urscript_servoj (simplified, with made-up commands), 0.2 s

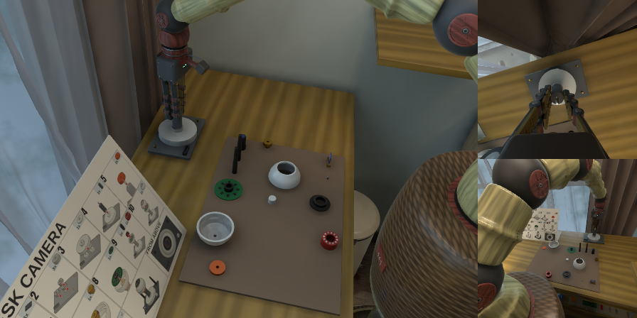R joints 31 53 20 52 0 54 -8, 700 -399 97, 1 0 -100, -40 -92 0, 27. Torso joints 271. Camera 541 537 829, -2 -72 -69, -100 -4 6
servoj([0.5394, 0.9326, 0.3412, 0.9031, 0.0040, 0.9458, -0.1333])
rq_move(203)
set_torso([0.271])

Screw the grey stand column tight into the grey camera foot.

servoj([0.5401, 0.9346, 0.3395, 0.9019, 0.0061, 0.9514, 0.1040])
rq_move(209)
